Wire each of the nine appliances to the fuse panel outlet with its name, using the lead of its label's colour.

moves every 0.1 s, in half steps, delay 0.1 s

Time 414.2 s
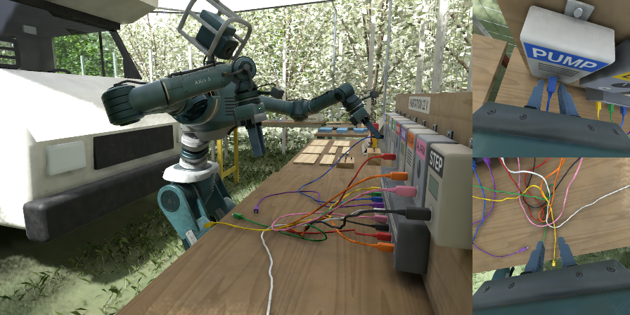C511 R517540455520598493466500406028e435506442 L639543561559578479466500406028e575520638

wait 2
R494506504500488500500 L484486507
R490512508500474500500e486518507 L466472513
R482518513500462500500e480526511 L443458520
R479522517498454498500 L425452529
R479524519498450498500 L413458537502500506500
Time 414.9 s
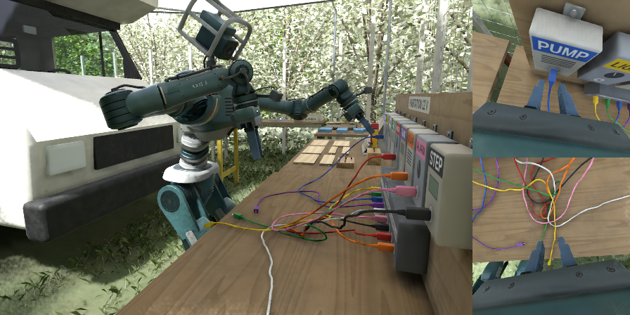C511 R515543457521598497483500402028e433510444 L631537563559578479466500406028e575518642

R477526519500448498500 L408472546504500512500
R477526519500448500500 L416488559505500516500
R477526519500448500500 L427500575507500518500e476490563
R477524519500448498500 L437508589507500518500e467488573
R477526517500448498500e479524519 L448512594507500518500
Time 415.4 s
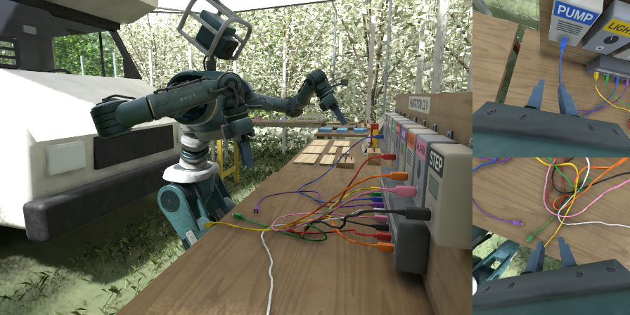C511 R509550462521598507531500405028e425515448 L609531578551584482466500406028e570516655

R477526517500446500500 L452516596507500518500
R477524519500446500500 L456518598507500518500
R475524519500448498500 L458518598507500518500
R475526517502448498500e485514515 L456518600507500518500
R475526517502448500500 L456518600507500518500
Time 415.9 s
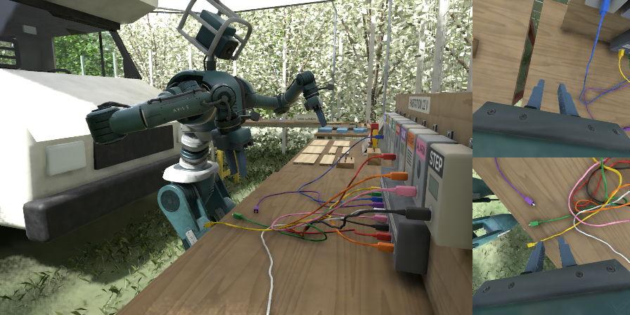C511 R502557467516597517573500431028e419519453 L595535603537592486466500406028e555512677

R475524517500448500500 L458516596507500518500
R475526517500448500500 L459514590507500516500
R475526515500448500500e490504506 L463514581507500516500
R475526515500448500500 L472510561504500512500
R475524517500448498500 L484506541502498508500
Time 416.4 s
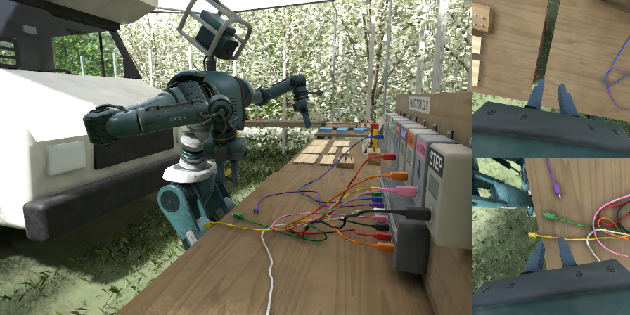C511 R495564472506597524597500474028e417520455 L584539628523597492466500406028e531502694

R475526517502448500500 L491504520
R475526515502448500500
R476528513500448500500
R476528513500448500500
R476528513500448500500e508474488
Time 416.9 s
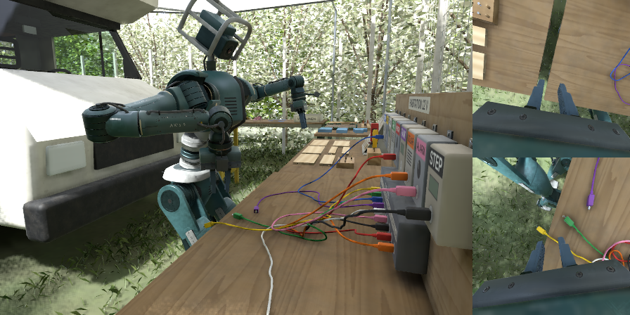C511 R488571476494597525597500523028e416517455 L581540634519598493467500406028e525498696

R476528511500448500500e509468486
R478530509502448500500e519470483
R482530509502448500500e525470479
R486530507500450500500e531474477
R490530504500456500500e535476477
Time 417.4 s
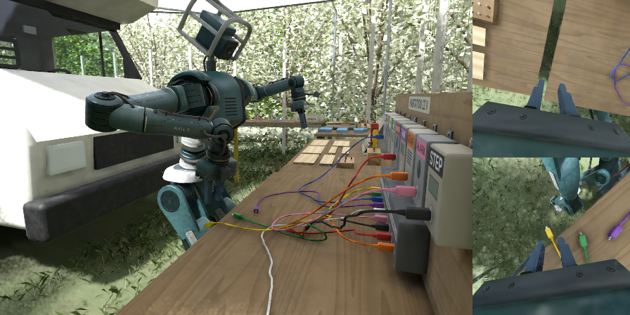C511 R482579479482596520574500567028e420510451 L581540634520598493467500406028e526499696

R494524500500466502500
R498516498500478500500
R500508500500488500500
hold
hold
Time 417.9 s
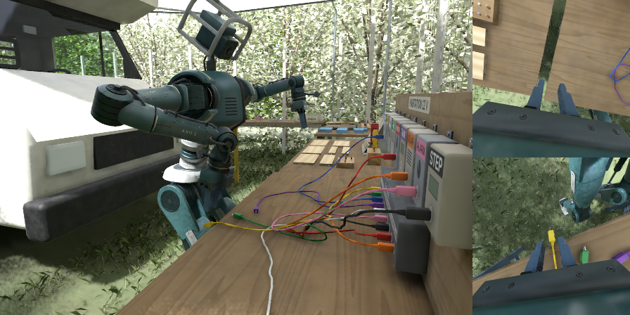C511 R480585479477596515552500585028e427506446 L581540634520598493467500406028e526499696

hold
hold
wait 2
R496534504500502498503
R492566508498502496500e533492483
R492566506e539492480
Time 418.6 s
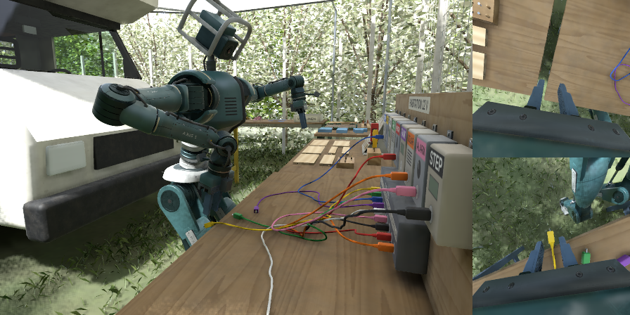C511 R480590480477596514553500585031e428506446 L581540634520598493467500406028e526499696

R498548504e535500485
R500526502
R500508500
hold
R500498500500500500469
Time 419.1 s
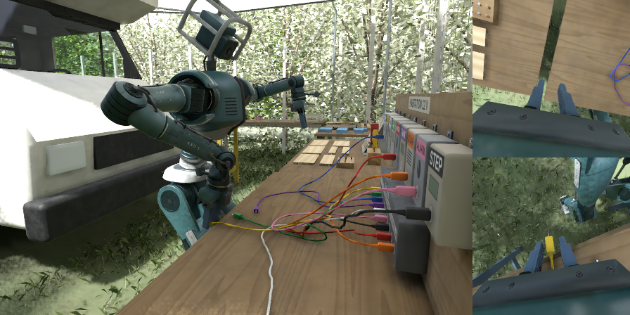C511 R479599480478597514553500585031e435505442 L581540634520598493467500406028e526499696

hold
hold
hold
hold
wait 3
R502476500
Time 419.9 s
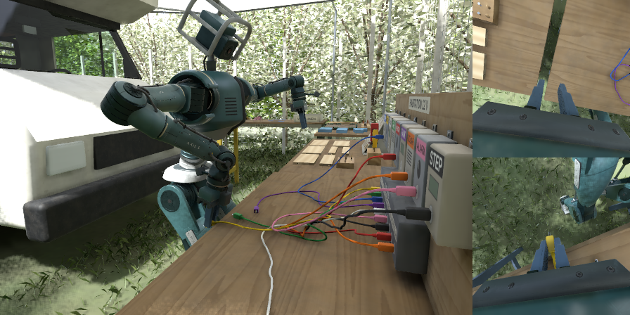C511 R479598480478597514553500585014e435505442 L581540634520598493467500406028e526499696

R506450502
R520426507504502506500
R537414513508508512500
R545420518508524512500 L502500500
R549434522508542512500
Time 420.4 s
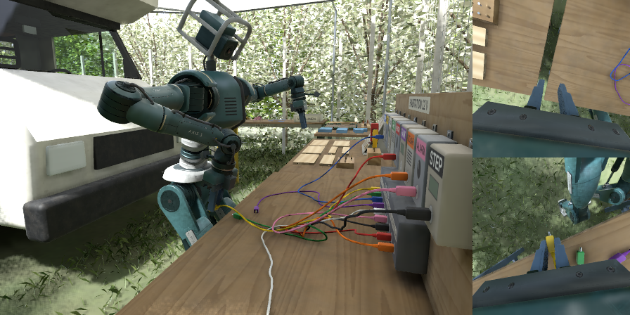C511 R485582482474595518557500582014e435504442 L581540634520598493467500406028e526499696

R555444524510552510500
R561450524510552510500
R563454526510550508500
R563456530510552506500
R565460531510552504500
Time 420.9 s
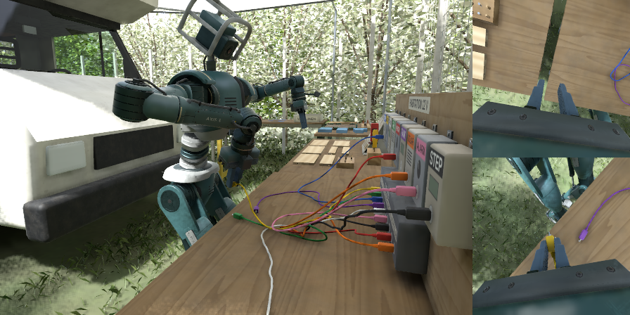C511 R501567489480591537588500547014e444504440 L581540634519598493467500406028e526499696

R567462533512552504500
R569466535512550504500
R569468535512550502500
R571470535512552500500
R571472535512552498500
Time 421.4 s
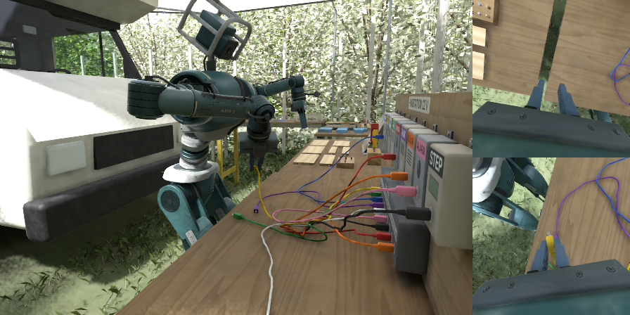C511 R519557499499585552600500501014e453503438 L581540634520598493467500406028e526499696

R571472535514552497500e528490497 Le500502500
R571472535512552498500
R571472533510550496500
R571474533510550496500
R575474531508552496500
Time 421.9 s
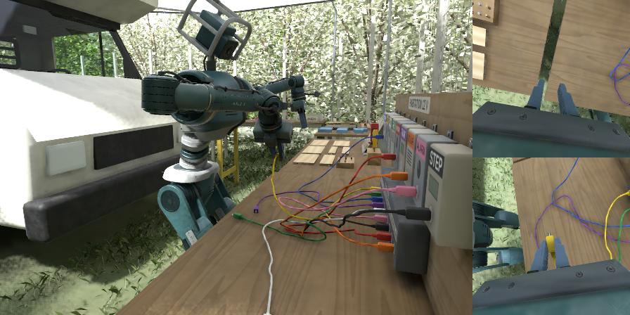C511 R537551508525580554591500459014e460501437 L581540634520598493467500406028e526499696

R575476529504554498500
R573480527502554500500e578470509
R575482525502554500500e589466517
R577484523500554502500e599474524
R577486521500554502500e601478532
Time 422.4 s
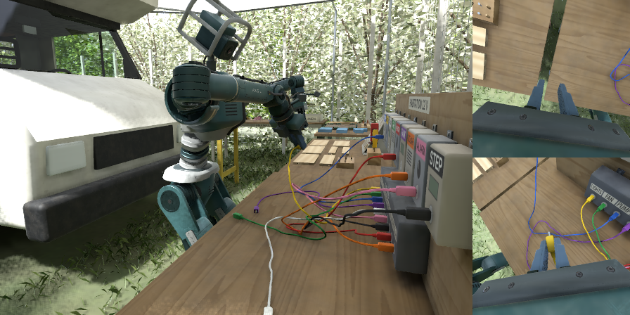C511 R560544516552578535556500417014e485493441 L581540634520598493467500406028e526499696

R577490521500554500500
R577492519502554500500
R577494519502554500500
R575494517500552500500
R571494517500550500500
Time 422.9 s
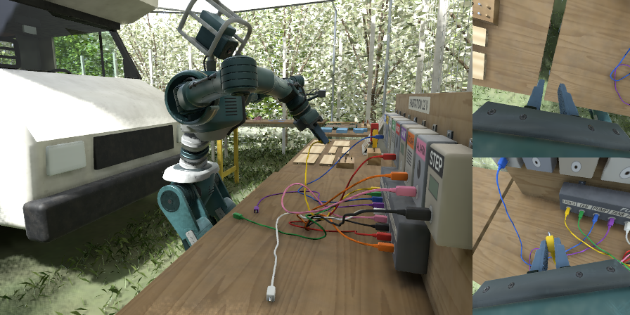C511 R579542521562578509515500401014e507490452 L581540634520598493467500406028e526499696

R565496515500548500500
R551498512500536500500
R532498509500524500500e532492539
R514498503500512498500
hold
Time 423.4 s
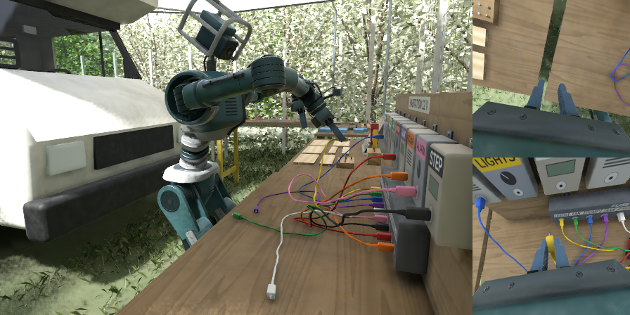C511 R594541525561578486477500403014e524489468 L581540634519598493467500406028e526499696

hold
R500500500
hold
hold
hold
R510500506500502500500
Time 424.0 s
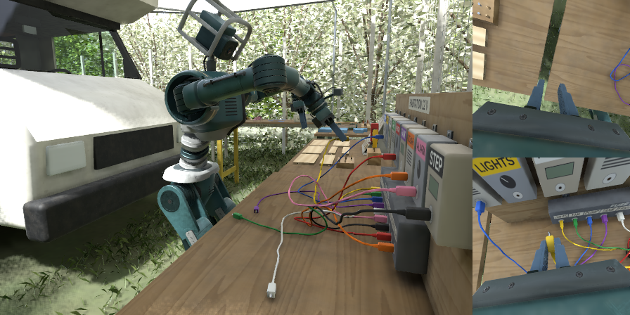C511 R594541525562577485476500403014e524488468 L581540634520598493467500406028e526499696

R523500513
R537502525500504500500
R547504530502506500500
R551504532502506500500
R553504532500506500500
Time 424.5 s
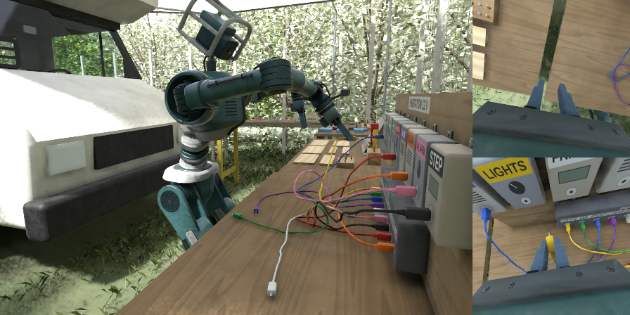C511 R603541531561578483472500404014e529489476 L581540634520598493467500406028e526499696

R555504530500506500500
R555504528500506498500e524502555
R551506522500506498500e522506553
R547504516500506498500e518508547
R536504511e513510536
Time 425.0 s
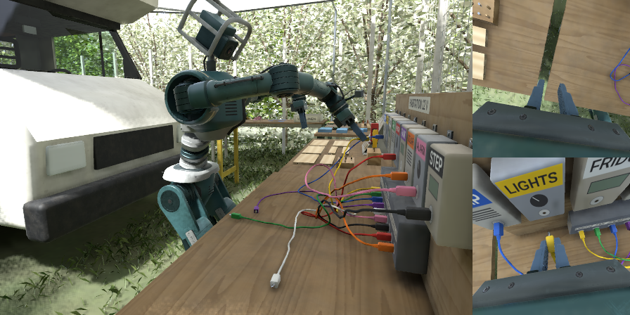C511 R617543538560577479467500406014e536492490 L581540634520598493467500406028e526499696

R524502505
R510502502500500500500
hold
R500500500
hold
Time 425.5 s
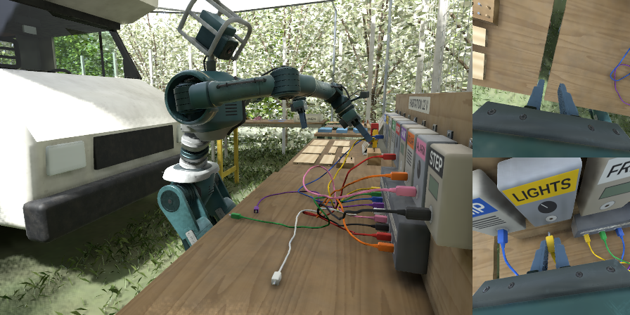C511 R622543539560577479466500406014e538493496 L581540634519598493467500406028e526499696

hold
hold
hold
hold
hold
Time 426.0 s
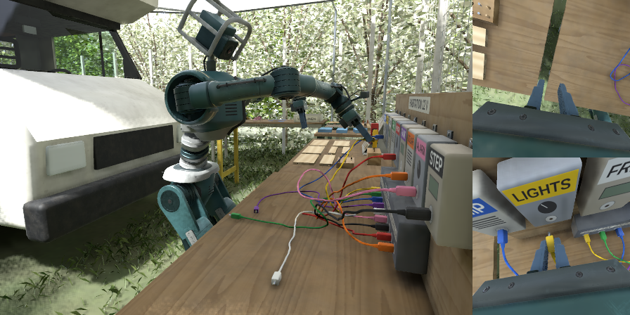C511 R622543539560577478466500406014e538493496 L581540634520598493467500406028e526499696

hold
hold
hold
hold
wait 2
R506498496
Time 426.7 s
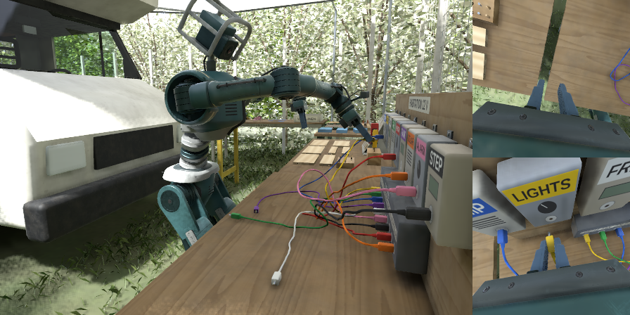C511 R622543539560577478466500406014e538493496 L581540634520598493467500406028e526499696

R512496490
R513494485
R513494483500500498500
R516498487
R518502489
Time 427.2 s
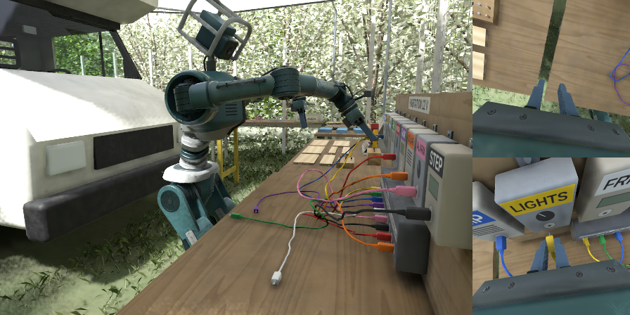C511 R625542536560577479466500406014e538493495 L581540634520598493467500406028e526499696

R516504493
R516504495
R514504497
R516502495
R514502493
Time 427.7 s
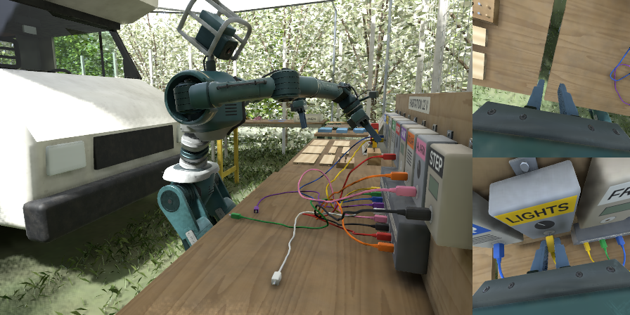C511 R628543534560577479466500406014e539495497 L581540634520598493467500406028e526499696

R512500496
hold
hold
R516500493498500492500
R522502493496500488500
R526504491495500486500
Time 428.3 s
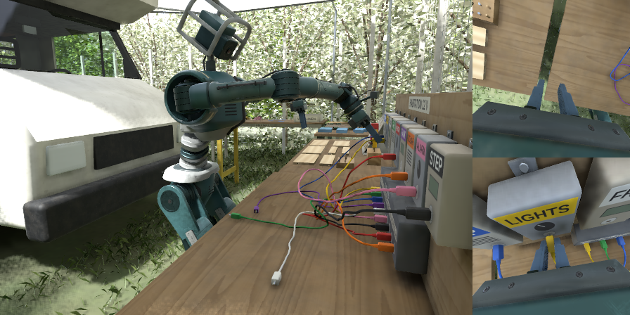C511 R629544534560577478466500406014e539496497 L581540634520598493467500406028e526499696

R526504491498500488500
R522502491500500494500
R522502491502500502500
R522500491502500506500
R520500493504500508500
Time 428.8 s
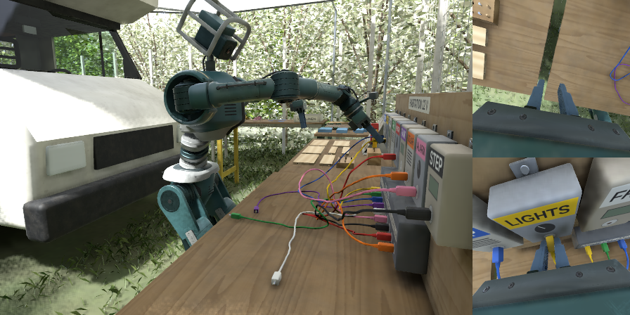C511 R630544534562575477465500406014e539496498 L581539634520598493467500406028e526499696

hold
R520502493500498498500
hold
R520502493500500496500
R518502493
R510502498
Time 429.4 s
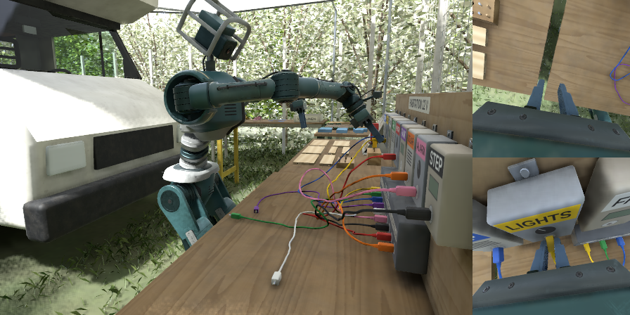C511 R630543534558579479466500406014e539496499 L581539634520598493467500406028e526499696

R500500500
R498500502e496488492
Re498492498
hold
hold
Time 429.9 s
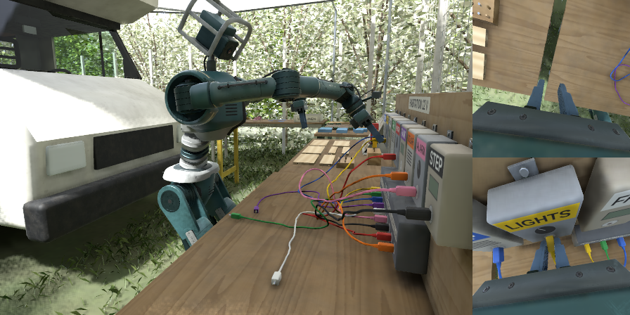C511 R630543534559578479466500406014e539495498 L581540634519598493467500406028e526499696

R500500502500500500514
hold
R500500500
hold
hold
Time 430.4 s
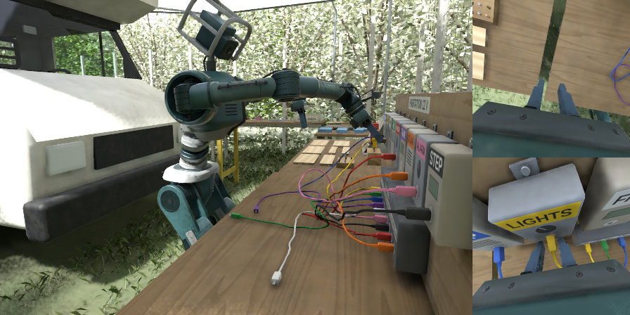C511 R630544534559578479466500406028e539495498 L581540634520598493467500406028e526499696

hold
hold
R482482507
R460462514
R443440518500508500500
R433432517500518502500
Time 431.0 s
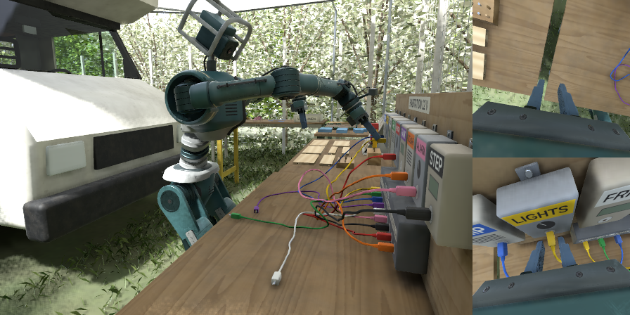C511 R626540535559578479466500406028e538492496 L581540634519598493467500406028e526499696

R426444489500524504500e483454477
R424466453502524504500e474460451
R429492423502526504500e469482433
R432512409500526504500e465498425
R436522404500526504500e463506425
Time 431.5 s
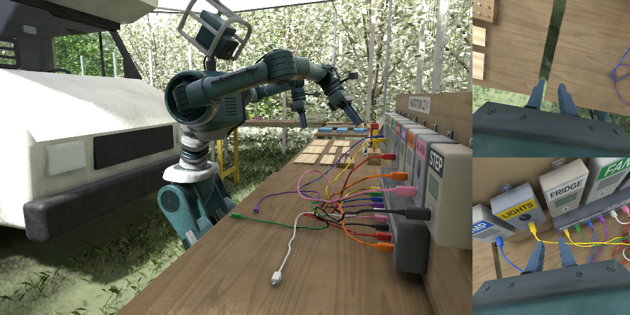C511 R606528528553579468448501415028e532483485 L581540634519598493467500406028e526499696

R438524402502528504500e459508428
R438526402502528504500e455508432
R438526402502526504500e449510432
R438524404502526502500e448510438
R438524406502526502500
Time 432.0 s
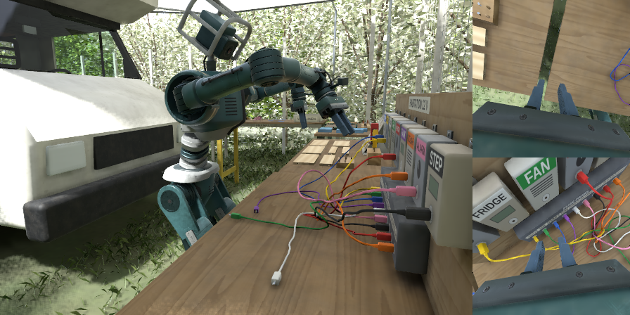C511 R590534502542581458429500430028e521485465 L581540634519598493467500406028e526499696

R438524406500526502500
R440524406502526504500
R440524406502526504500e434510453
R440524408502526502500
R440522408502526502500
